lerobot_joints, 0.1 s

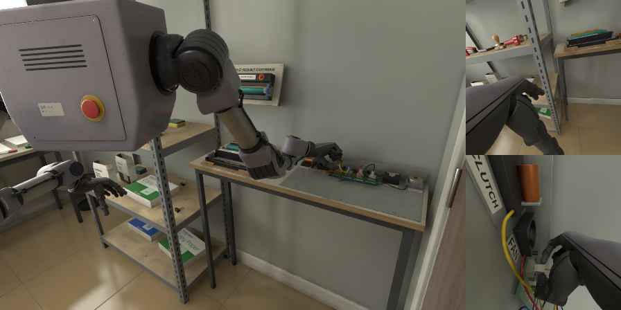R joints 23 18 49 -59 -59 40, 520 -614 34, -32 -75 -57, 84 -51 20, 9, tips 15 28 108, 22 61 110, 5 45 63, -12 43 56, -28 40 51. L joints -51 5 139 21 -44 7, 222 217 13, 9 -37 -92, -100 -7 -7, 96, tips 15 12 123, 26 -105 124, 5 -106 125, -16 -106 122, -40 -102 103. Torso joints 502. Base. Camera -498 -387 503, 91 19 -38, 18 -98 -7
{"right_j1.pos": 23.1, "right_j2.pos": 18.3, "right_j3.pos": 48.6, "right_j4.pos": -59.3, "right_j5.pos": -59.2, "right_j6.pos": 40.4, "right_grip.pos": 10, "right_thumb_x.pos": 15.0, "right_thumb_y.pos": 28.4, "right_thumb_z.pos": 108.4, "right_index_x.pos": 22.1, "right_index_y.pos": 60.7, "right_index_z.pos": 110.0, "right_middle_x.pos": 5.0, "right_middle_y.pos": 44.6, "right_middle_z.pos": 63.3, "right_ring_x.pos": -11.8, "right_ring_y.pos": 42.8, "right_ring_z.pos": 55.8, "right_little_x.pos": -27.7, "right_little_y.pos": 40.1, "right_little_z.pos": 51.1, "left_j1.pos": -51.5, "left_j2.pos": 5.4, "left_j3.pos": 138.7, "left_j4.pos": 20.6, "left_j5.pos": -43.8, "left_j6.pos": 7.2, "left_grip.pos": 100, "left_thumb_x.pos": 15.0, "left_thumb_y.pos": 12.0, "left_thumb_z.pos": 123.1, "left_index_x.pos": 25.9, "left_index_y.pos": -105.4, "left_index_z.pos": 124.4, "left_middle_x.pos": 5.0, "left_middle_y.pos": -106.2, "left_middle_z.pos": 125.3, "left_ring_x.pos": -16.1, "left_ring_y.pos": -106.4, "left_ring_z.pos": 121.7, "left_little_x.pos": -39.7, "left_little_y.pos": -102.0, "left_little_z.pos": 103.2, "t1.pos": 502.2, "forward.pos": 0.0, "left.pos": 0.0, "turn_left.pos": 0.0}

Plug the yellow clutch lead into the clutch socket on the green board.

{"right_j1.pos": 23.2, "right_j2.pos": 18.2, "right_j3.pos": 48.5, "right_j4.pos": -59.4, "right_j5.pos": -59.3, "right_j6.pos": 40.4, "right_grip.pos": 10, "right_thumb_x.pos": 15.0, "right_thumb_y.pos": 27.3, "right_thumb_z.pos": 108.4, "right_index_x.pos": 22.1, "right_index_y.pos": 63.7, "right_index_z.pos": 110.0, "right_middle_x.pos": 5.0, "right_middle_y.pos": 42.6, "right_middle_z.pos": 70.3, "right_ring_x.pos": -11.8, "right_ring_y.pos": 39.8, "right_ring_z.pos": 61.8, "right_little_x.pos": -27.7, "right_little_y.pos": 39.1, "right_little_z.pos": 55.1, "left_j1.pos": -51.5, "left_j2.pos": 5.4, "left_j3.pos": 138.7, "left_j4.pos": 20.6, "left_j5.pos": -43.8, "left_j6.pos": 7.2, "left_grip.pos": 100, "left_thumb_x.pos": 15.0, "left_thumb_y.pos": 12.0, "left_thumb_z.pos": 123.1, "left_index_x.pos": 25.9, "left_index_y.pos": -105.4, "left_index_z.pos": 124.4, "left_middle_x.pos": 5.0, "left_middle_y.pos": -106.2, "left_middle_z.pos": 125.3, "left_ring_x.pos": -16.1, "left_ring_y.pos": -106.4, "left_ring_z.pos": 121.7, "left_little_x.pos": -39.7, "left_little_y.pos": -102.0, "left_little_z.pos": 103.2, "t1.pos": 502.2, "forward.pos": 0.0, "left.pos": 0.0, "turn_left.pos": 0.0}
